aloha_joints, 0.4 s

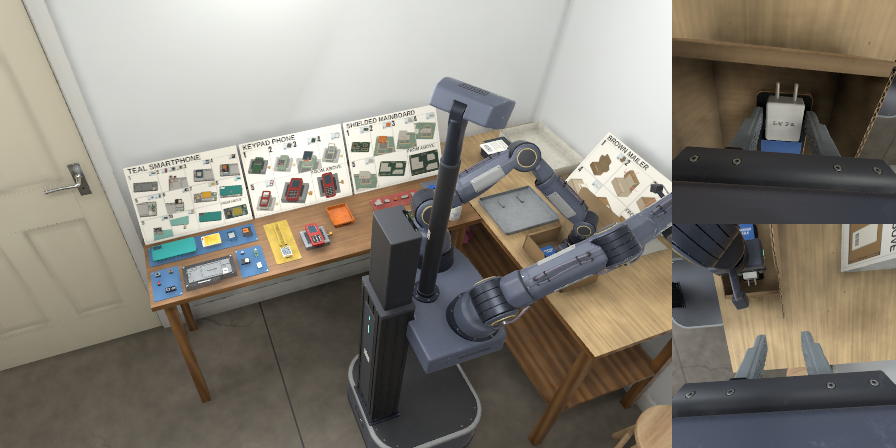R joints -1 47 18 46 -20 90 -76, 613 -160 292, 0 22 -98, 100 0 0, 40. L joints -16 65 12 76 -38 54 -41, 525 -18 31, 0 0 -100, -100 -2 0, 49. Torso joints 524. Base. Camera -626 -873 1423, 23 68 -70, 94 -33 -1
[-0.279, 1.135, 0.212, 1.328, -0.659, 0.944, -0.709, 0.44, -0.011, 0.814, 0.309, 0.806, -0.348, 1.574, -1.334, 0.36, 0.524, 0.000, 0.000, 0.000]

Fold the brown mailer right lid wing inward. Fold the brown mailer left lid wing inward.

[-0.262, 0.998, 0.284, 1.336, -0.631, 1.082, -0.743, 0.44, -0.010, 0.814, 0.309, 0.809, -0.348, 1.571, -1.334, 0.36, 0.525, 0.000, 0.000, 0.000]
